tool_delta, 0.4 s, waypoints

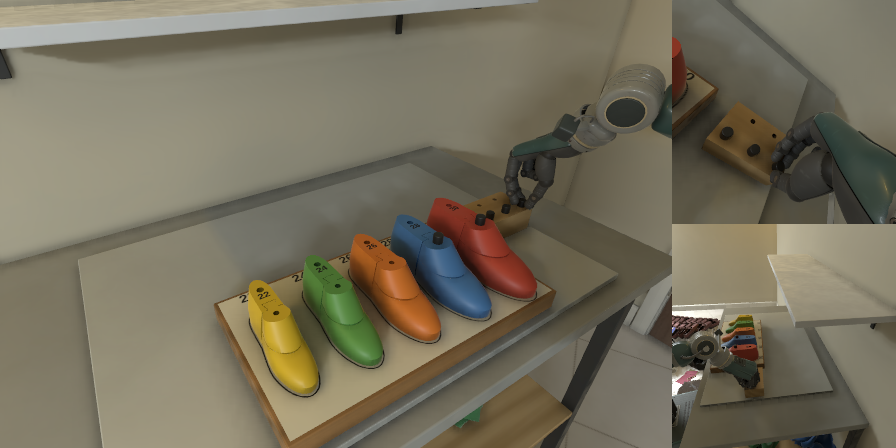R 325 355 632, 0 100 -1, -52 1 85, 8, tips 15 33 125, 24 56 125, 6 56 126, -10 40 66, -21 39 59. Base. Camera 1226, -1 54 84, 100 1 0

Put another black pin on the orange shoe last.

R500500481500500500492t501512497i498492498m500497498r500500496l501501496 B500500500
